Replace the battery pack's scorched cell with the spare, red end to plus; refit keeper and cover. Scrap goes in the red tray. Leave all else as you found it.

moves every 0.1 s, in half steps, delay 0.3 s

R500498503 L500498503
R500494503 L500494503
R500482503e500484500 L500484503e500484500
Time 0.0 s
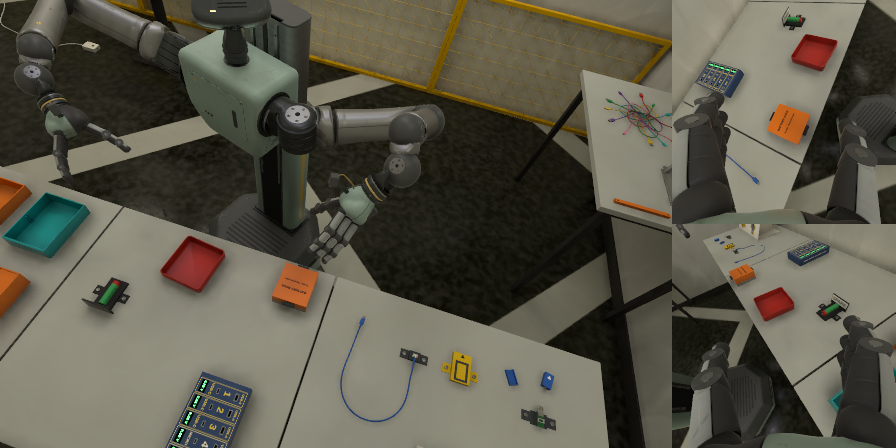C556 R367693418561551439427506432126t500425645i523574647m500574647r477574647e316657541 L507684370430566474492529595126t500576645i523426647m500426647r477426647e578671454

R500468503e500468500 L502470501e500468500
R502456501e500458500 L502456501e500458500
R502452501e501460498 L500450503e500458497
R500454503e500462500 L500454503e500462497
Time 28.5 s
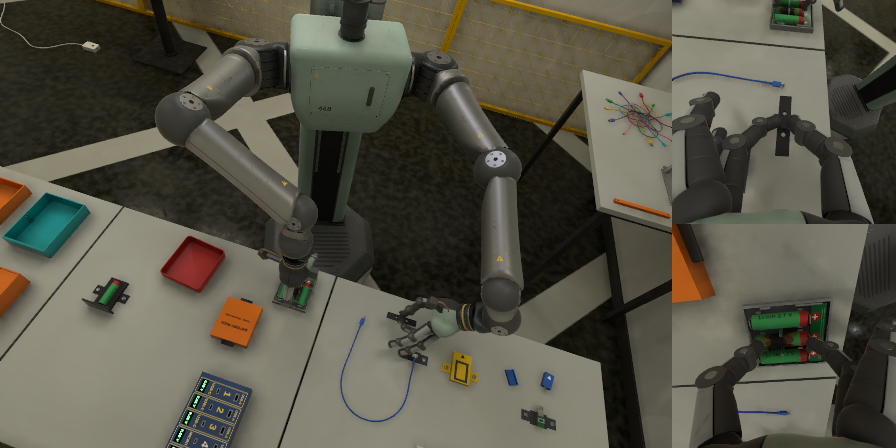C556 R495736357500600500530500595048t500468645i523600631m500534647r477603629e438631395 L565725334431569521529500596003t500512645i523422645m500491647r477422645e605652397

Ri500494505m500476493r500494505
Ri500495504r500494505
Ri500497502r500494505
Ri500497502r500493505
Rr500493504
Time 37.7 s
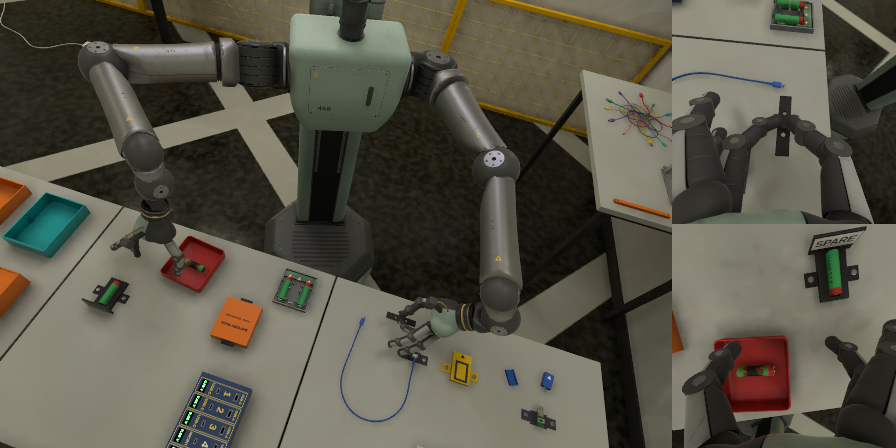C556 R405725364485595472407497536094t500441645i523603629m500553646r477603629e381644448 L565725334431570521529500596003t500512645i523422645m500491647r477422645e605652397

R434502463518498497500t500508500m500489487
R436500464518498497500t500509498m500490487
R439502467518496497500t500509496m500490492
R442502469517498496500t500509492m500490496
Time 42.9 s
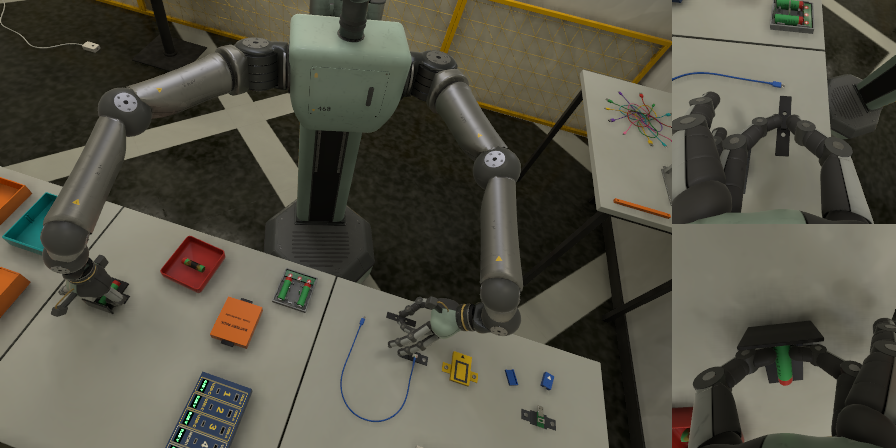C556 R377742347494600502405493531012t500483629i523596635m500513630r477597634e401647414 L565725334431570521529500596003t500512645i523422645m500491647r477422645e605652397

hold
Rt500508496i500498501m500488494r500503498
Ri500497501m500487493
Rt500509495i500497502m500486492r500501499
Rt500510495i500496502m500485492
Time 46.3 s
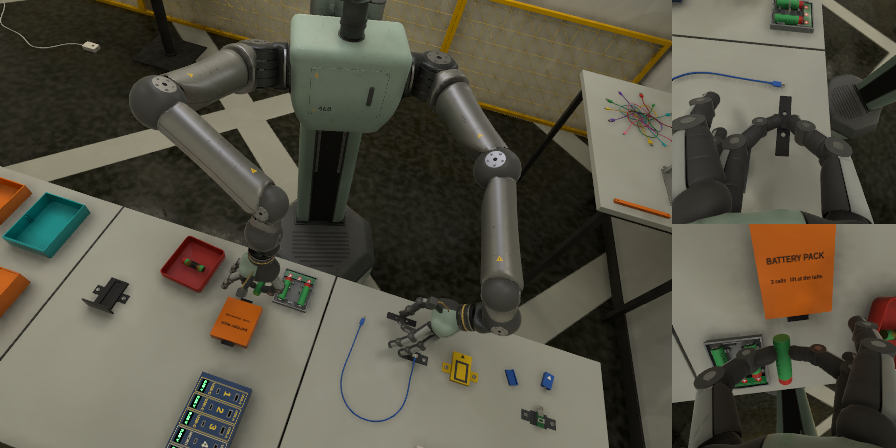C556 R478727352489599491405492531012t500483630i523578645m500513631r477579644e433628398 L565725334431569521529500596003t500512645i523422645m500491647r477422645e605652397

R526514503498500499500
R512520502
R502514501
R499504502
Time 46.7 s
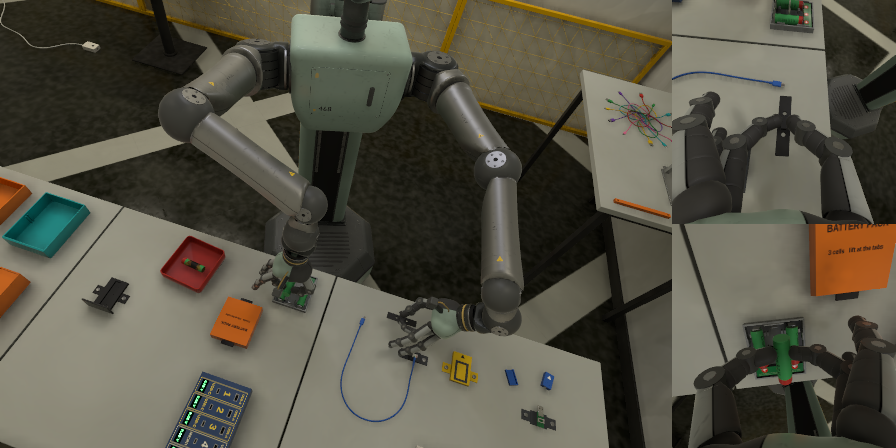C556 R491729352489599490405492531012t500483630i523578645m500513631r477579644e441629395 L565725334431569521529500596003t500512645i523422645m500491647r477422645e605652397

hold
hold
hold
hold
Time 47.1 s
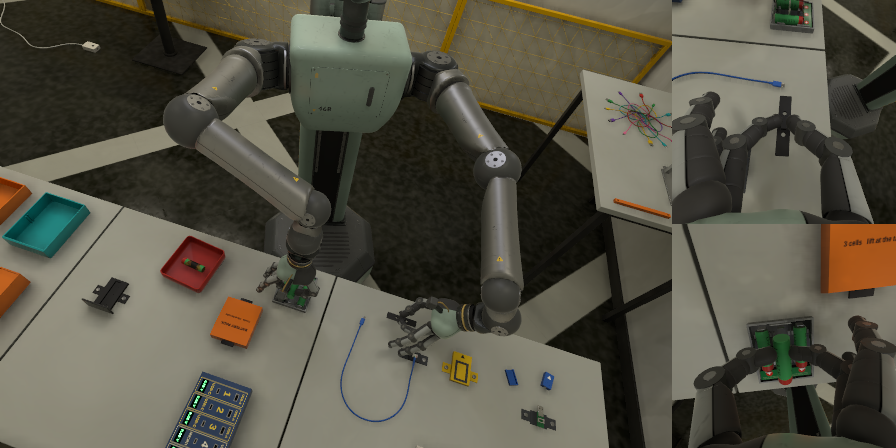C556 R493732352489599489405493531012t500483630i523578645m500513631r477579644e442631394 L565725334431569521529500596003t500512645i523422645m500491647r477422645e605652397

R497498503
R496498502
Rt500514491m500481488r500499501
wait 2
R500512503496498502500
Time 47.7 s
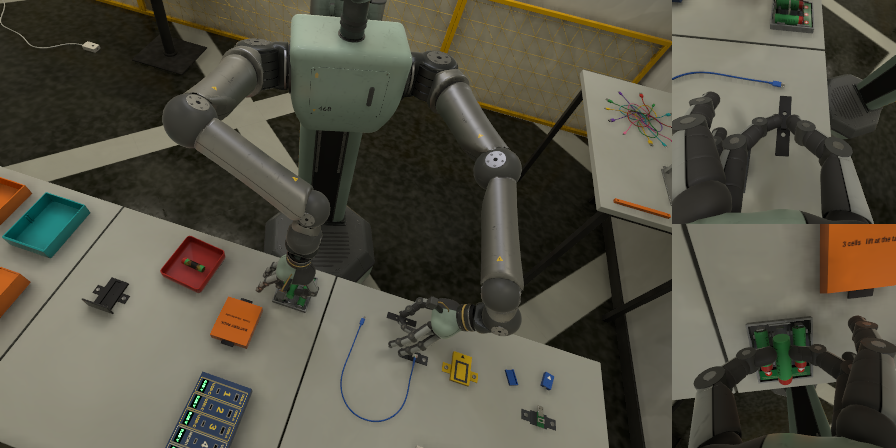C556 R493732352489599489405493531012t500483630i523578645m500513631r477578644e442631394 L565725334431569521529500596003t500512645i523422645m500491647r477422645e605652397

R502526504495498503500
R502528504495500503500
R500520503494500500500
R500512506
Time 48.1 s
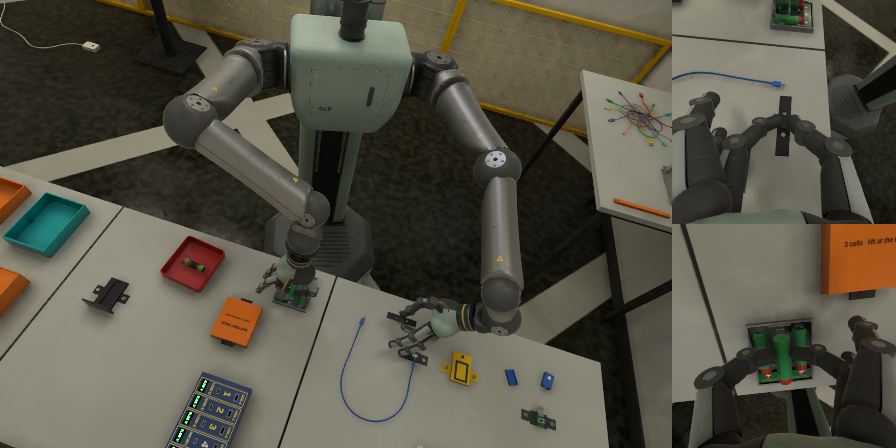C556 R493735352488598487405493530012t500483630i523578645m500513631r477578645e443632394 L565725334431569521529500596003t500512645i523422645m500491647r477422645e605652397

R501504508
R501500508
R502498507503500500500
R502500504507500498500
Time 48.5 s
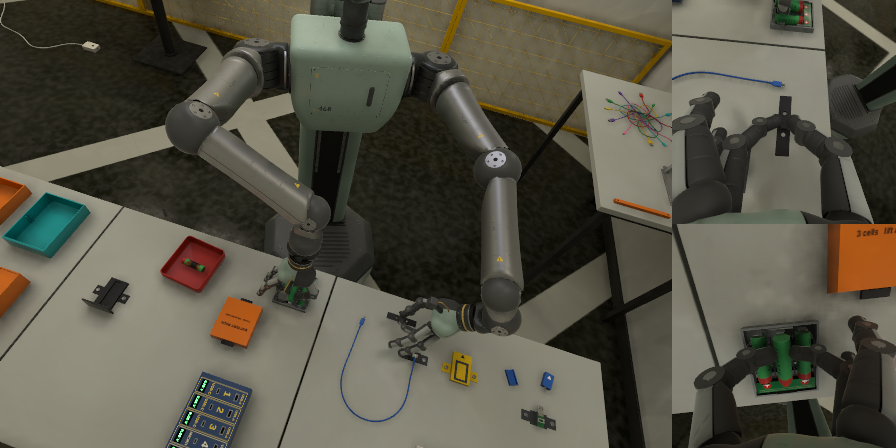C556 R493738353488598485405493530012t500483630i523578645m500513631r477578645e443634393 L565725334431569521529500596003t500512645i523422645m500491647r477422645e605652397

R500502503511500496500
R499504502511500496500
R499504502511500496500
R499506502512500495500
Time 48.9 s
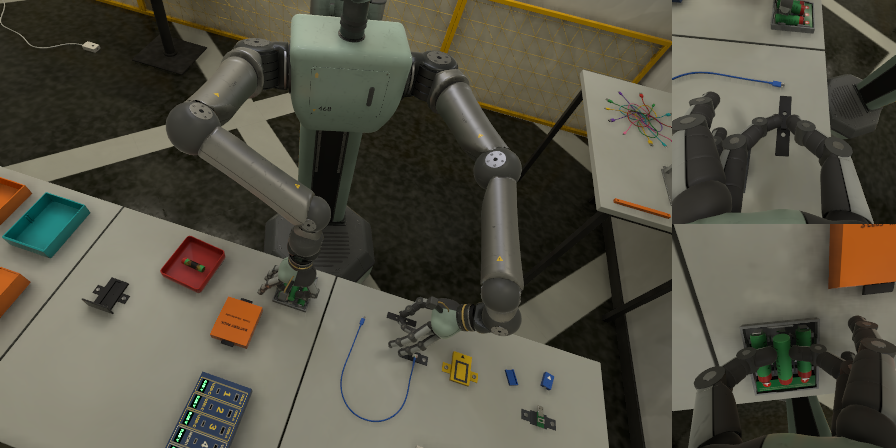C556 R493739354489599488405493530012t500483630i523578645m500513631r477578645e443634393 L565725334431569521529500596003t500512645i523422645m500491647r477422645e605652397

R499504502512500495500
R500502503
R500502503
hold
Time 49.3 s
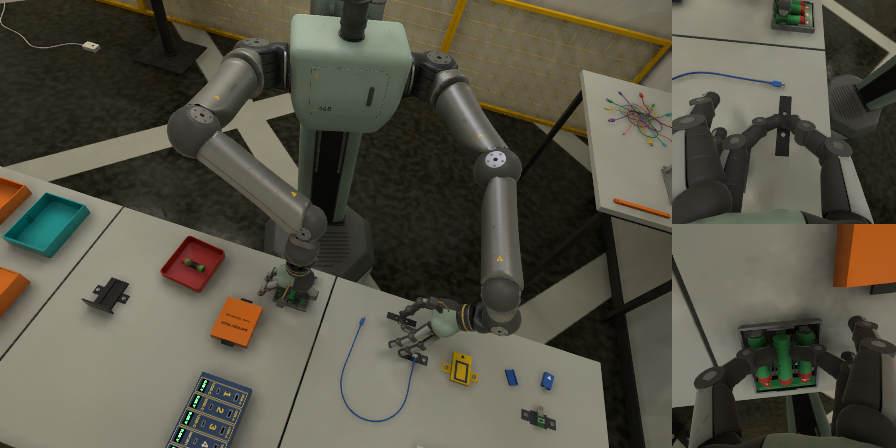C556 R493740354493600499405493529012t500483629i523578645m500513631r477578645e443637393 L565725334431569521529500596003t500512645i523422645m500491647r477422645e605652397

hold
R499502504t500507496m500489495
R500502506t500499500m500499500e513498498
R499502507m500501500
hold
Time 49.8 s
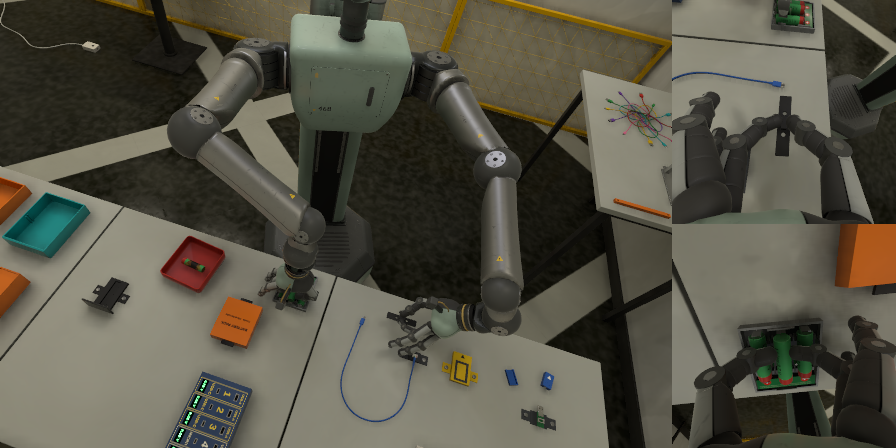C556 R493740354493600499405494529012t500484629i523578645m500513631r477578645e443637393 L565725334431569521529500596003t500512645i523422645m500491647r477422645e605652397

R500500506t500498501m500502500
R500498506t500497501m500502500
R499494504t500493501i500502499m500505500r500502499
R499490502t500488501i500512493m500508499r500513493
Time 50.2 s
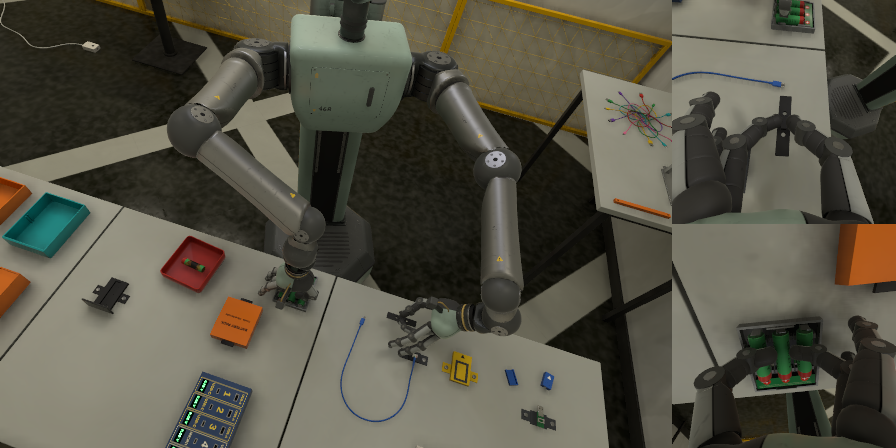C556 R493740354493600499405494529012t500484629i523578645m500514631r477578645e443636393 L565725334431569521529500596003t500512645i523422645m500491647r477422645e605652397

R500472500t500488500i500517491m500511499r500517491
R498454499t500489500i500516490m500512500r500518489 L495498506
R491444495496500502500t500490502i500514490m500512501r500513491 L480498512
R481444492490500502500t500489507i500505495m500512506r500506495 L460498519
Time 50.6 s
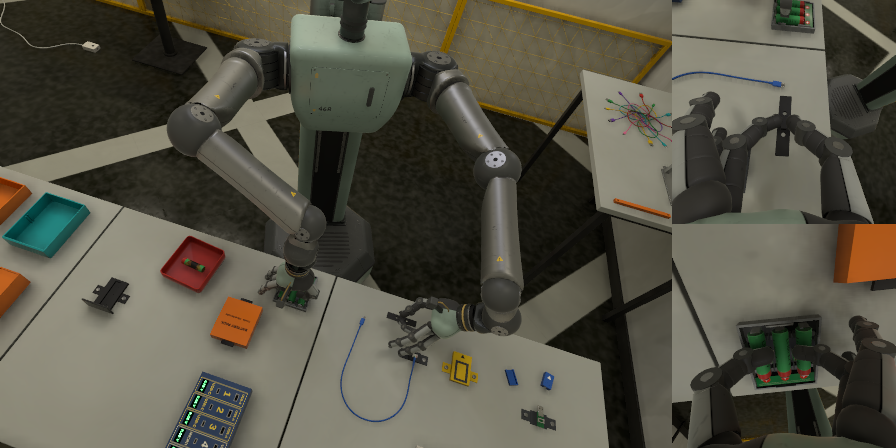C556 R493739354493600499405493529025t500477629i523583642m500519631r477584642e443634393 L565725334431569521529500596003t500512645i523422645m500491647r477422645e605652397

R463462485481500504500t500488511m500512510r500504497 L442498525e519506505
R447482476471498507500t500488514i500503497m500509512r500504496 L429496529e525510508
R441494474467498508500t500488510i500504497m500511510 L422496531m500514494e518516507
R438498474465500507500t500488506m500511506r500503497 L422496531t500493497m500513494
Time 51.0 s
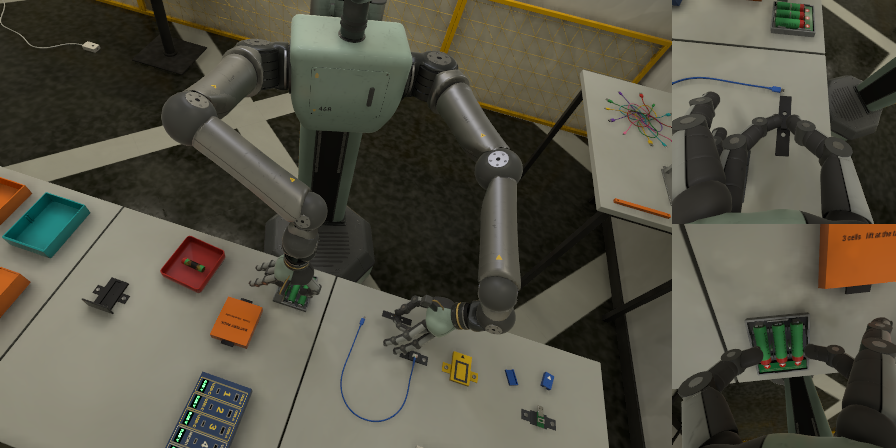C556 R491727352492599494405494529051t500465633i523596635m500533634r477599633e439628396 L559725336431569521529500596003t500512645i523422645m500491647r477422645e608652398

R437500473465500507500t500488502m500512503 L421496528500498500500
R439500472465498507500t500488500i500504496m500512501 L421496528
R439500472464498509500t500488500i500504496m500512501 L423496529
R443500475467500508500t500489499m500512500r500504496 L423496529
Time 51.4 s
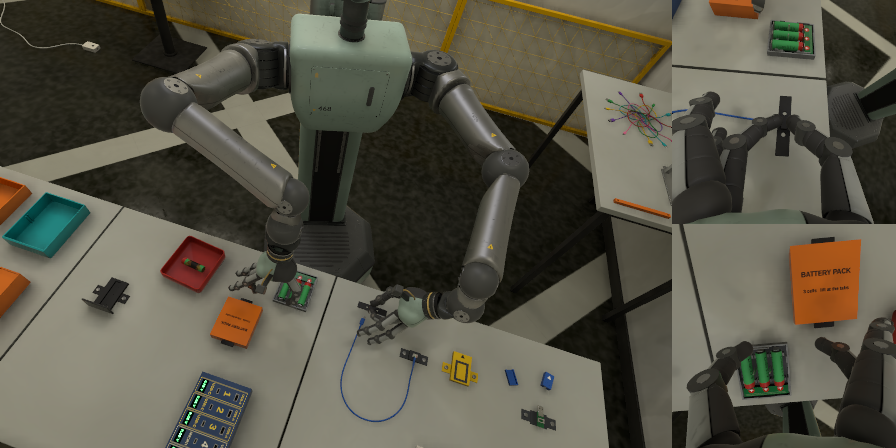C556 R478726345487594469405496530079t500450645i523598634m500547646r477599632e428627400 L543725341431570521529500596003t500512645i523422645m500491647r477422645e612656399

R454502480474500506500t500492500i500503498m500509500 L423498529
R466506484481500504500e469532508 L424498528499498502500
R476512491485500503500i500504496e475536505 L423498529
R483520496490500502500i500503497 L424496528
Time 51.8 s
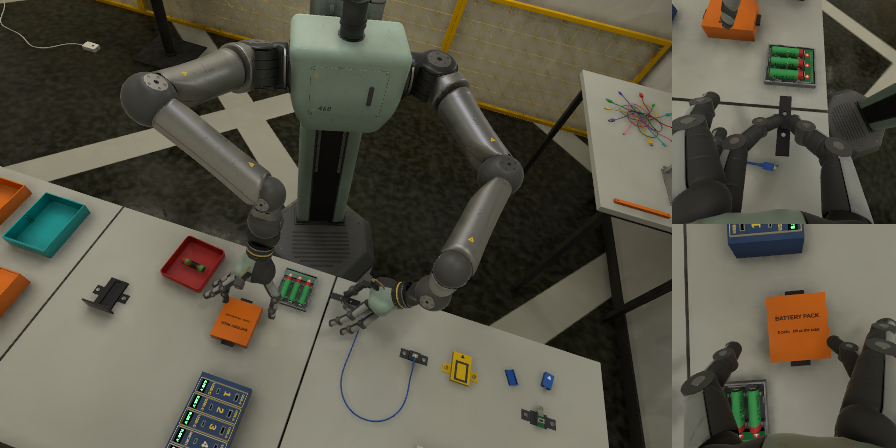C556 R466726339483584449404498529104t500438645i523598633m500560647r477600632e421628404 L527724346431570521528500596003t500512645i523422645m500491647r477422645e610660399

R491524498 L427498527
R498524499497500500500 L434498525
R502514501 L450500518
L467504514
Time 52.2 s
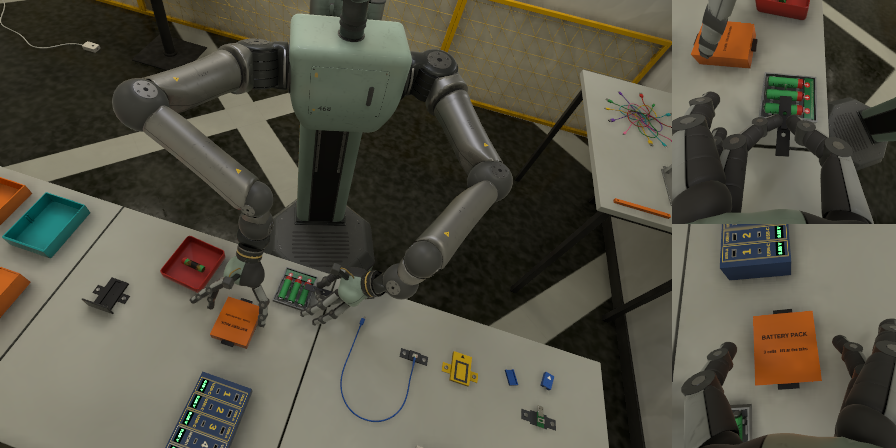C556 R460730336481577440404499529114t500433645i523602630m500565647r477600631e416635405 L508724352431570520528500596003t500512645i523422645m500491647r477422645e603664397

L479512509
L488520508
L496524505
L500524503
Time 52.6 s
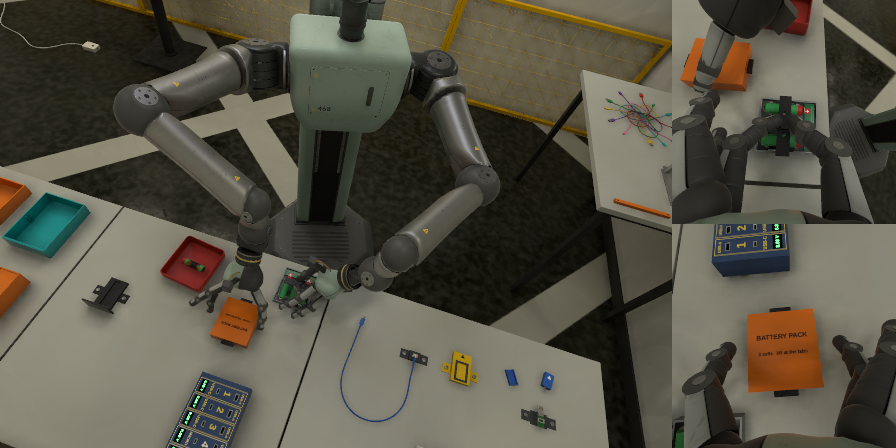C556 R460733336481577439404499529114t500433645i523602629m500565647r477600631e416636404 L498725355431570520527500596003t500512645i523422645m500491647r477422645e599666397

L502514504
hold
L502498501
L502498501
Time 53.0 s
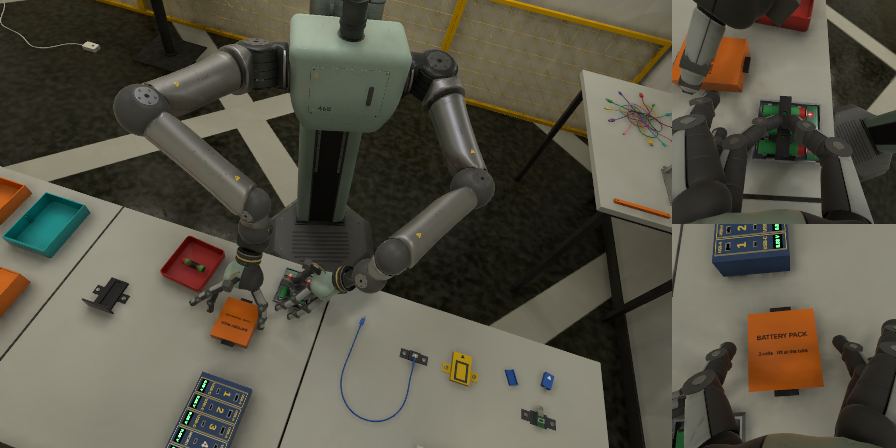C556 R460733336481577439404499529114t500433645i523602629m500565647r477600631e416636404 L497731356431569520528500596003t500512645i523422645m500491647r477422645e597669397

hold
hold
R503498503 L504496501
L506496500
R503498503
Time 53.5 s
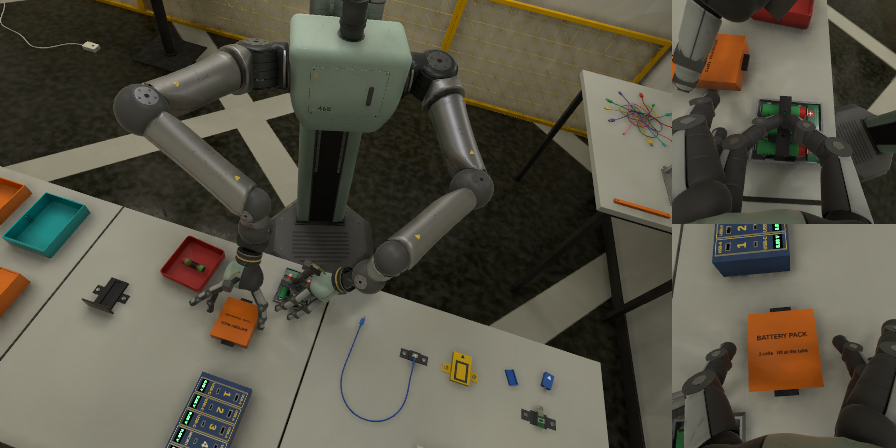C556 R460733336481577439404499529114t500433645i523602629m500565647r477600631e416636404 L497731356431569520528500596003t500512645i523422645m500491647r477422645e597669397

hold
L502498501
hold
Rt500502500m500498500r500503498
R502502501500498500500t500505501i500499501m500494501r500502498 L502500504
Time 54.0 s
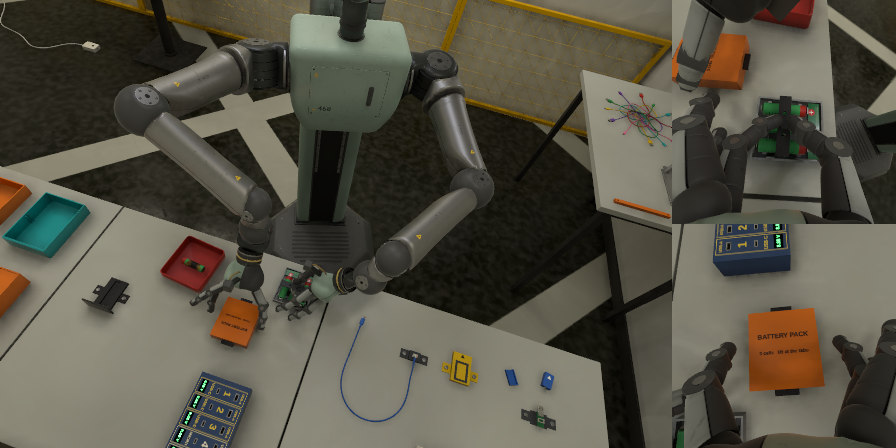C556 R460733336481577439404499529114t500433645i523602629m500565647r477600631e416636404 L497731355431569520527500596003t500512645i523422645m500491647r477422645e598669397

R500508503498496499500t500512502i500495504m500482503r500499500 L502502504502498501500
R500510503t500503501i500501500m500496501r500501499 L502506504
R502510504t500499499m500504499 L500506503500500500500
R503510503 L500506503
R502508501e501516496 L500506503
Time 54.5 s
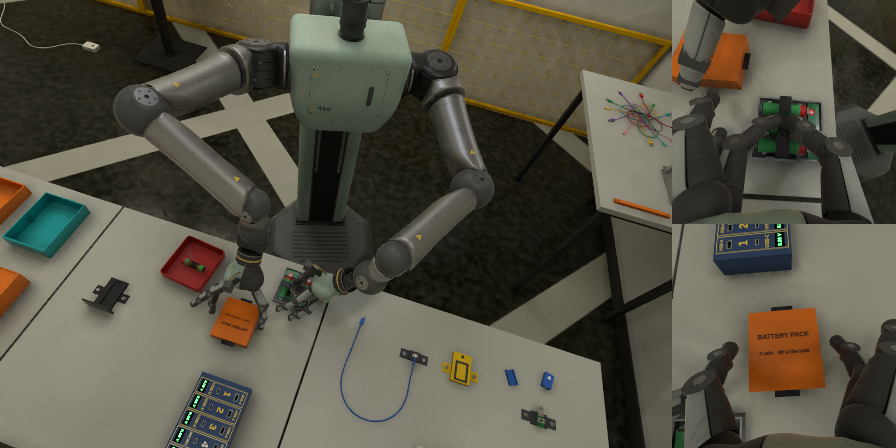C556 R460734336482577438404500528105t500437646i523601630m500559648r477601630e415637405 L497731355430569520527500596003t500512645i523422645m500491647r477422645e598669397

R500508503t500498499e497522497 L502508504
R500508503e497522497 L503508503
R500508503e497520497 L502506501
R502504501 L500504503
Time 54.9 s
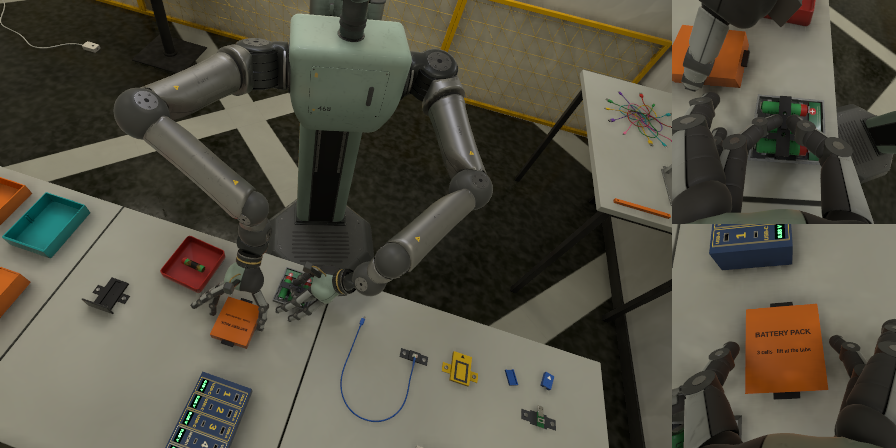C556 R460736336482577438404500528108t500436645i523602629m500562647r477602629e415640405 L497733355431569520527499596003t500512645i523422645m500491647r477422645e597671397

R502502501 L502502504
hold
Lt500492497m500513494
hold
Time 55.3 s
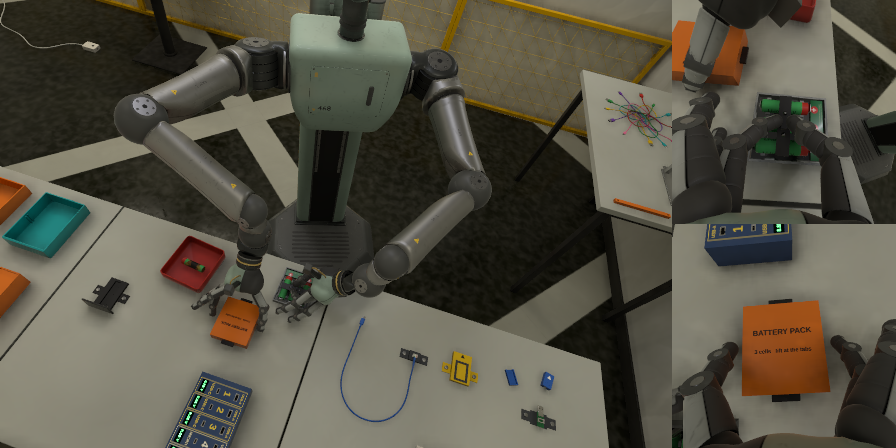C556 R460738336482577438404500528109t500436645i523602629m500563647r477602629e414642405 L497734355431569520527500596003t500512645i523422645m500491647r477422645e597671397

Rt500504500m500498500 Lt500494497m500510495
Rt500507500m500495500 Lt500498499m500503499
Rt500506500 L502498501t500501500m500499500
Rm500495500 L502496501
Rm500495500 Lt500501500m500499500
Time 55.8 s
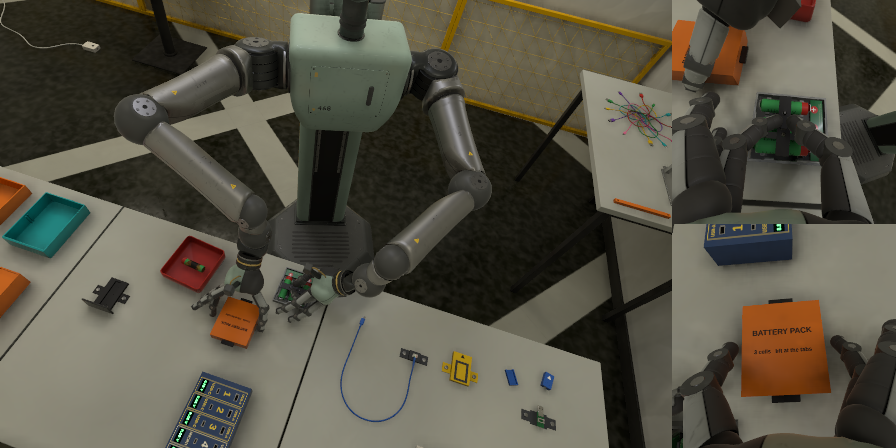C556 R460738336482577438404500528105t500438645i523602629m500561647r477602629e414642405 L497734355430569520527500596004t500512645i523422645m500491647r477422645e597671397

Rm500495500 L500494503t500501500m500499500
Rt500502500m500495500 L502490501t500504500i500498499m500496500r500498499
Rt500503500m500495500 L507478501t500508499i500490495m500493499r500490495
Rt500504500m500495500 L514470499t500510500i500483491m500491500r500484491
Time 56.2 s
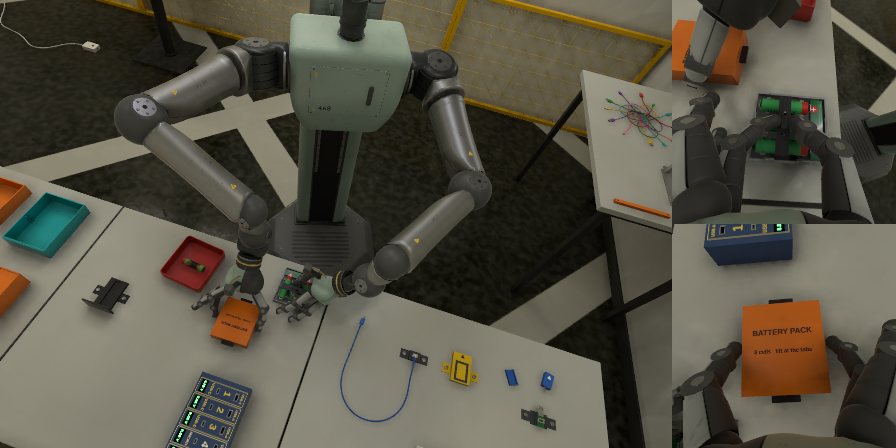C556 R460738336482577438404500528097t500441645i523602629m500556647r477602629e414642405 L497734355431569520527499596007t500513645i523422645m500489647r477422645e597671397

Rt500499500m500499500 L529474493t500511500m500489500r500484490
Rt500515501i500497502m500476499r500497502 L543486489t500511500i500487491m500488500r500485490
Rt500530499i500494505m500454492r500494505 L553492487498500499500t500512500i500490492m500488500r500490492
Rt500542494i500494505m500441482r500494505 L552496489500500497500t500512500m500488500r500493494
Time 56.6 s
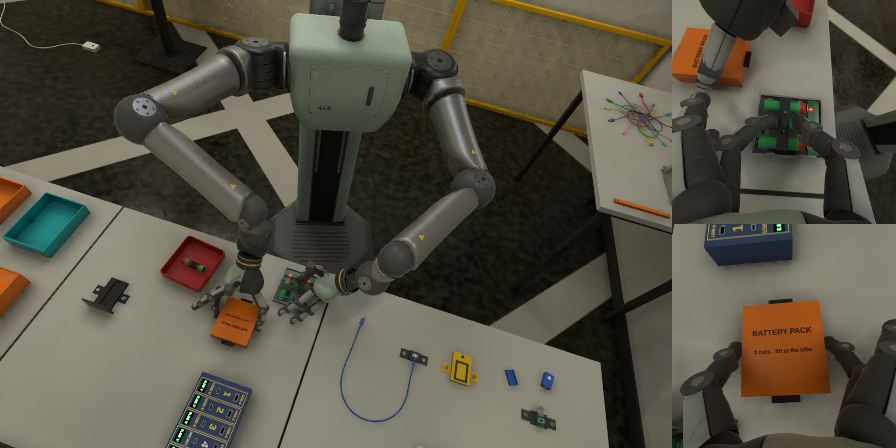C556 R460738336482577438404500528092t500443645i523602629m500552647r477602629e414642405 L500729354431569520527500596024t500522645i523408638m500481647r477409638e600669397

R500490503i500494505r500494505 L546502492500502494500t500513500i500495496m500488500
R500480503t500544492i500494505m500441480r500494505 L539506494496502492500t500513500m500488500
R500464503t500543493i500493505r500493505 L538508495496502489500t500513500i500499499m500488500r500498498
R506452505i500493504r500493504 L535510498496502486500t500513500m500488500r500495496
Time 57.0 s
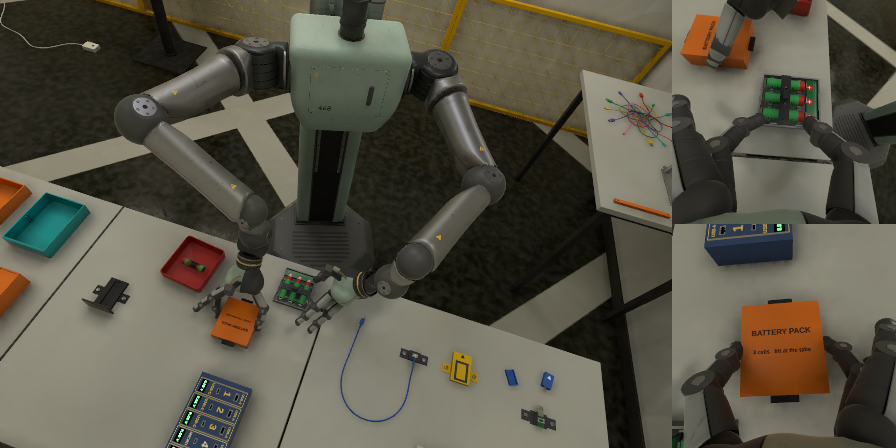C556 R460738336482577438404500528087t500445645i523597634m500549647r477596634e414642405 L511729352432571520527499596050t500534645i523399630m500467647r477402633e604666398

R519448508i500493504r500493504 L533510499495502488500t500513500m500487500
R535454514i500493504r500493504 L528508500496502489500t500513500m500487500
R563472524502502501500i500493504r500493504 L518504500t500513500m500488500
R582492533i500493504r500493504e581486456 Lt500514499m500488499e494490498
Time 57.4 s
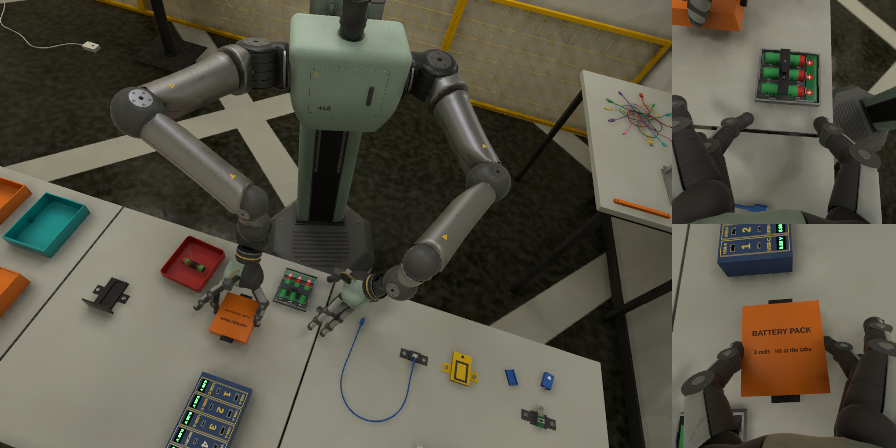C556 R461730336483576438404500528087t500445645i523589639m500550647r477589639e413639406 L518731351438576518528500596074t500547645i523398630m500455647r477402633e606664398

R595502536500502500500i500493503r500494503e601474455 Lt500515499m500488499
R591502535500502500500e606470461
R568500528e589470475 Lt500507500
R543500520e566476487 Lt500502500m500498500
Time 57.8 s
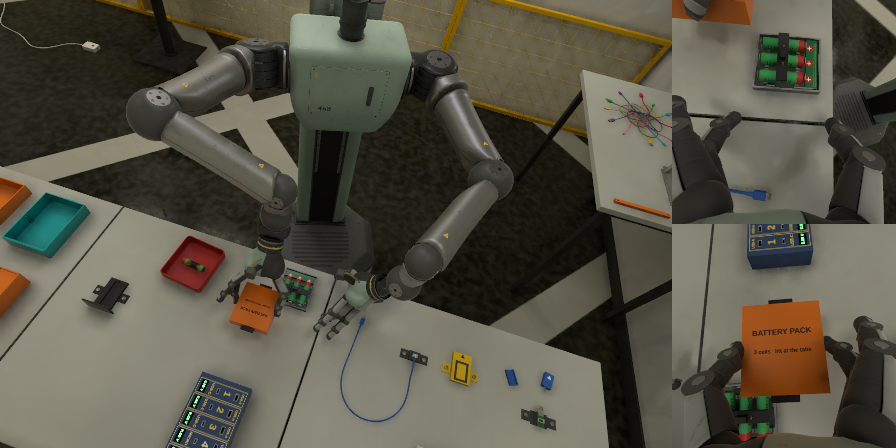C556 R478726343482577439404500528087t500445645i523581644m500550647r477581644e429633398 L521732350441579518529500596107t500563645i523398629m500439647r477398630e606662398

R519498511e532486496
hold
hold
R500498500
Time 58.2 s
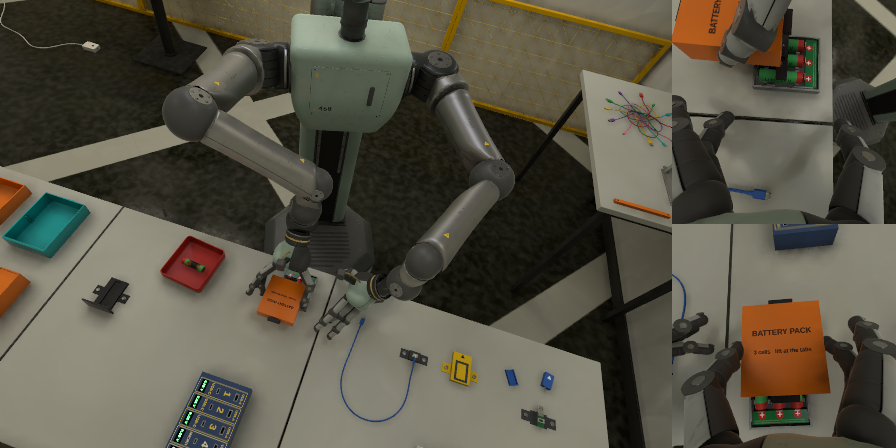C556 R488726347481577439404500529087t500445645i523578645m500550647r477579645e443628395 L521732350441579518529500596118t500569645i523398629m500433646r477398630e606662398

hold
hold
L499500504
hold
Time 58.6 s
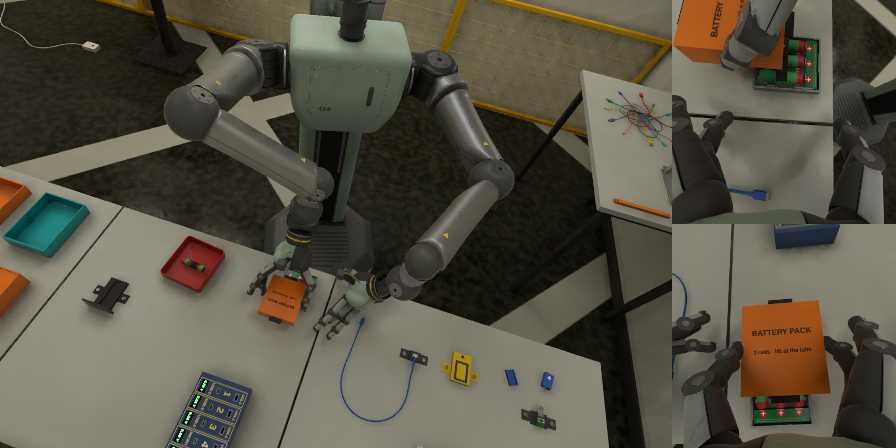C556 R488726347481577439404500529087t500445645i523578645m500549647r477579645e444627395 L521732350441579518529500596118t500569645i523398629m500433646r477398630e606662398

hold
R500498506 L497500503t500499500
R510500522e523490498 L485510508
R522502542e547480497 L471520512
R529504556e562478498 L467524514
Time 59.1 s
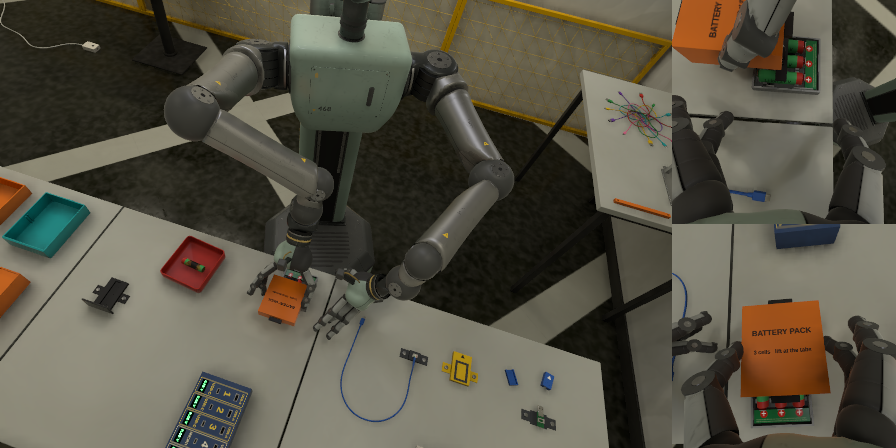C556 R488726347481577439404500529087t500445645i523578645m500549647r477579645e444627395 L521732350441579518529500596118t500569645i523398629m500433646r477398630e606662398

R528506557499500502500e568476500 L470522514
R524512543e557488498 L471516512497502500500
R514518527 L473512511
R504524514 L473510511500500500500
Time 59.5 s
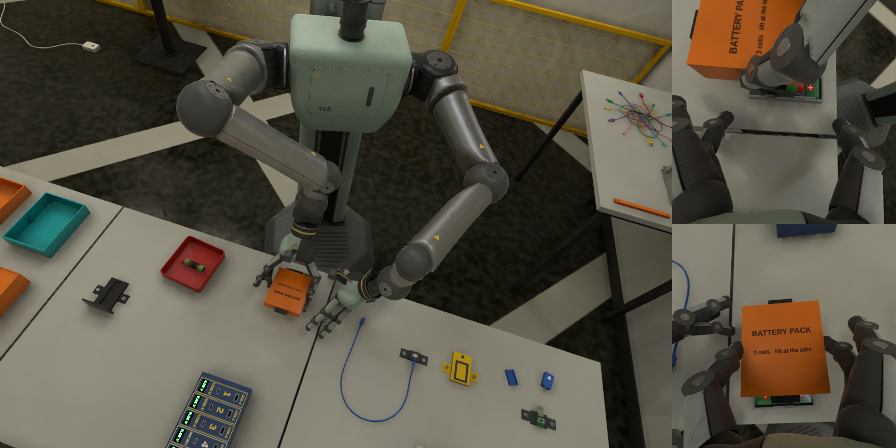C556 R492727354482577439404500529087t500445645i523578645m500549647r477579645e452623395 L516736352441579518529500596117t500568645i523398629m500433646r477398630e603665397

R500526506 L475510511
R499516502 L486504507
R500504503 L496502505r500501501
hold
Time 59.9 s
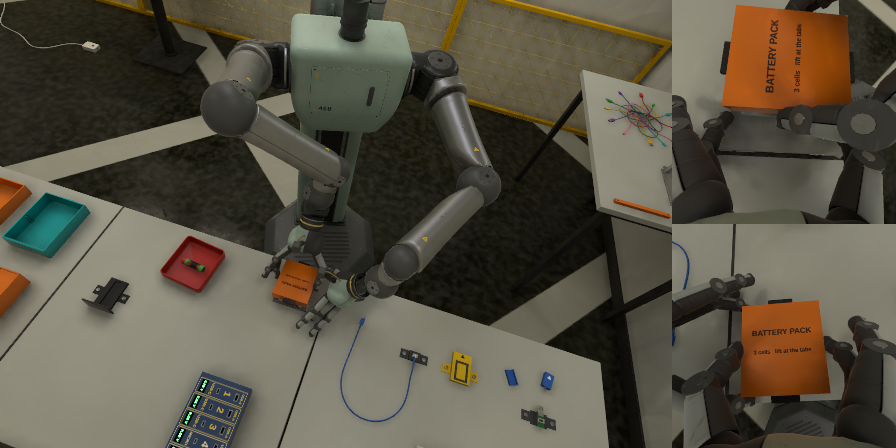C556 R496731361481576438404500529087t500445645i523578645m500549647r477579645e461623394 L510740354441579518530500595117t500568645i523398629m500433646r477398630e600667397

Lm500501501
hold
hold
R499498502
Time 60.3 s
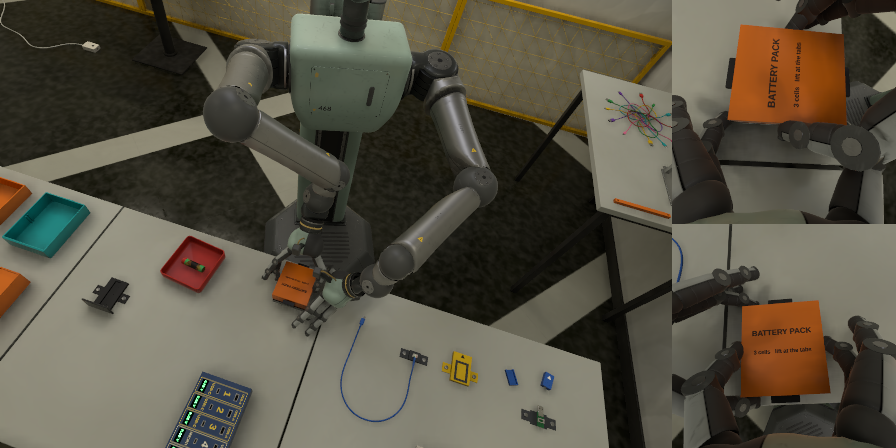C556 R496733361481576438404500529087t500445645i523578645m500549647r477579645e462625393 L508740354441579518530500596118t500569645i523398629m500433647r477398630e599667397

R497498500 Lm500502500
Lr500501500
Lr500501500
Lr500502501
Lr500503501
R500500503 Lt500498501r500497496
